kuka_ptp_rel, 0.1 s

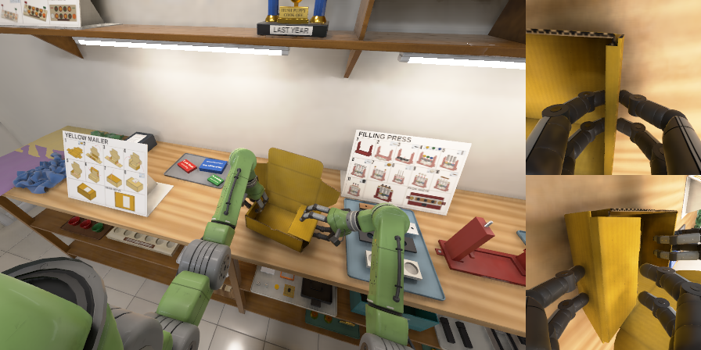R joints 3 -5 50 71 86 -117 -25, 560 -36 81, 23 72 -66, 16 64 75, 60, tips 18 -39 147, 18 38 147, -18 38 147, -18 -38 147. L joints 2 11 56 45 57 -133 -52, 610 182 50, 12 -13 -98, 20 97 -10, 4, tips 18 11 146, 18 -9 145, -18 -10 146, -18 10 145. Torso joints 649. Base. Camera 115 22 683, 72 19 -67, 26 -97 0

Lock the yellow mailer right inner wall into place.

R: PTP_REL {A1 -1.62, A2 0.36, A3 0.72, A4 -0.05, A5 -2.41, A6 -0.92, A7 2.02}
R: GRIP(59.8)
L: GRIP(0.1)
